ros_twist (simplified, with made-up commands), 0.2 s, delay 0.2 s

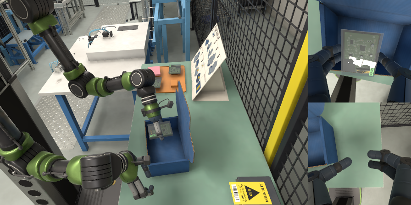R 498 -289 132, 50 0 -87, 1 -100 0, 30, tips 0 -24 130, 12 23 131, -12 23 131. L 531 -29 105, 17 3 -99, 13 -99 -1, 71, tips 0 45 143, 12 -43 144, -12 -43 145. Base. Camera 577 -667 788, -7 77 -64, 100 0 -10

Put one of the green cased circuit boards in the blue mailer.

right_twist: {linear: {x: 0.000, y: 0.000, z: 0.000}, angular: {x: 0.00, y: 0.00, z: 0.00}}
right_gripper: {position: 0.030}
right_thumb: {thumb_x: 0.000, thumb_y: 0.000, thumb_z: 0.000}
right_index: {index_x: 0.000, index_y: 0.000, index_z: 0.000}
right_middle: {middle_x: 0.000, middle_y: 0.000, middle_z: 0.000}
left_twist: {linear: {x: 0.000, y: -0.004, z: -0.121}, angular: {x: 0.00, y: 0.00, z: 0.00}}
left_gripper: {position: 0.056}
left_thumb: {thumb_x: 0.000, thumb_y: 0.000, thumb_z: 0.000}
left_index: {index_x: 0.000, index_y: 0.000, index_z: 0.000}
left_middle: {middle_x: 0.000, middle_y: 0.000, middle_z: 0.000}
cmd_vel: {linear: {x: 0.000, y: 0.000}, angular: {z: 0.00}}
